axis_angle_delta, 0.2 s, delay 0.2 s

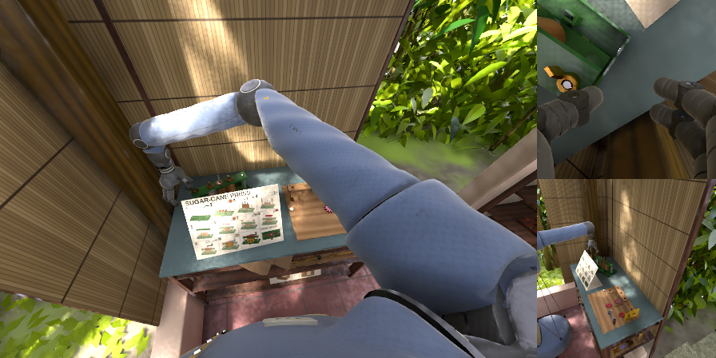R 774 273 168, -1 -2 -100, -75 67 0, 50, tips 0 -36 176, 15 37 178, -15 37 178. Base. Head -13 46. Camera 137 -19 869, 68 -15 -72, -22 -98 0

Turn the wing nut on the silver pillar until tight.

position: 3.4 -1.1 -0.1; rotation: 0.04 -0.04 -1.00 2.1; gripper: 5.1; thumb: 0.0 -0.1 0.0; index: 0.0 0.1 -0.1; middle: 0.0 0.0 0.0
base: 0.0 0.0 0.0
head: 0.1 0.0
